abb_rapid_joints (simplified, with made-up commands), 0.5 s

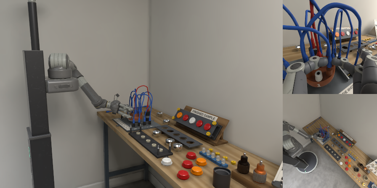R joints -72 94 -39 122 84 -46 144, 579 -46 112, 82 -54 -20, -55 -83 -1, 7, tips 0 -17 156, 30 95 176, 0 14 159, -30 100 174. Torso joints 978. Base. Camera -228 -1531 558, 50 84 -18, 86 -51 1
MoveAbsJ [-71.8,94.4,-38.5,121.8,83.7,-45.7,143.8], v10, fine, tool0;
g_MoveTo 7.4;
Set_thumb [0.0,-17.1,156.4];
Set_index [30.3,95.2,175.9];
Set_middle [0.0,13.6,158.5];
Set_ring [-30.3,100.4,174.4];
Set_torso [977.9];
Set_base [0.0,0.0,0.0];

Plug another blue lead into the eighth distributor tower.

MoveAbsJ [-72.1,95.4,-37.6,120.7,85.4,-45.7,143.0], v30, fine, tool0;
g_MoveTo 0.0;
Set_thumb [0.0,0.0,146.1];
Set_index [30.3,95.0,176.0];
Set_middle [0.0,-15.4,138.5];
Set_ring [-30.3,100.1,174.5];
Set_base [-0.1,0.0,0.0];
